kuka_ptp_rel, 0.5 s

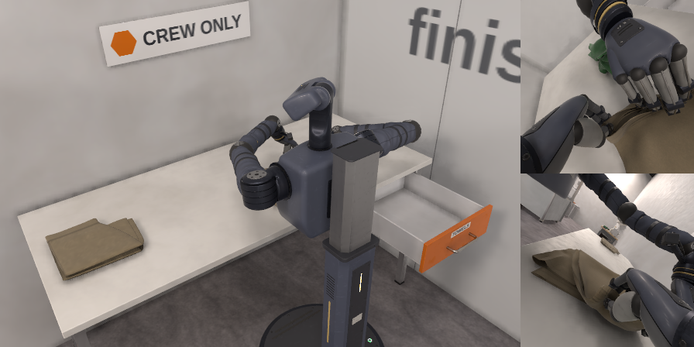R joints 40 78 -58 109 140 -53 -85, 407 -236 846, 4 42 -91, 9 90 42, 0, tips 12 50 120, 22 60 126, 2 63 128, -12 53 122, -27 54 110. L joints 81 -19 -86 42 94 -62 -31, 533 -238 845, 0 13 -99, -5 99 13, 0, tips 18 -50 121, 22 -58 127, 4 -53 124, -13 -49 121, -28 -51 109. Torso joints 610. Base. Camera -930 855 1877, 72 -46 -51, -56 -83 -4

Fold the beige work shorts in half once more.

R: PTP_REL {A1 -1.13, A2 0.86, A3 0.20, A4 -0.59, A5 1.46, A6 -0.44, A7 -2.33}
L: PTP_REL {A1 -3.10, A2 0.79, A3 2.36, A4 1.37, A5 -0.08, A6 5.91, A7 -1.84}
